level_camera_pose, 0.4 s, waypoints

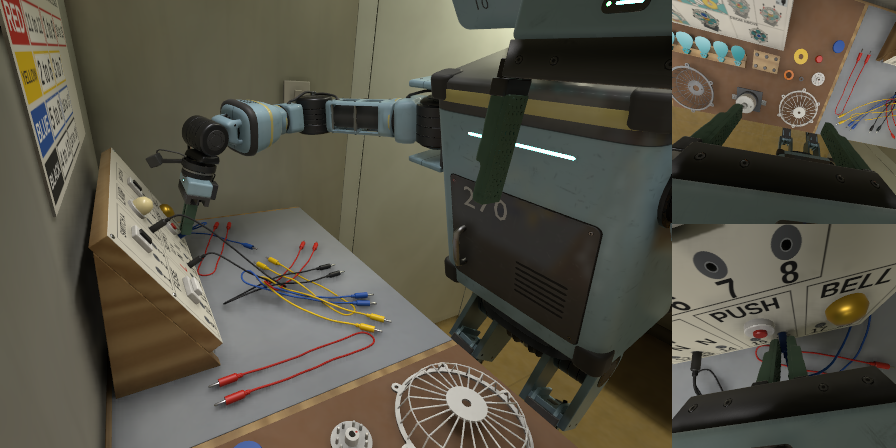R -308 350 716, -24 96 -13, -48 0 88, 10. L 147 72 194, 0 100 0, -48 0 88, 110. Base. Camera 441, 3 41 91, 100 -7 0
R423588429476596487452500588010 L537518299500600500452500588110 B500500500

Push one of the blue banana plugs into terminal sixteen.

R423587429476596487452500588020
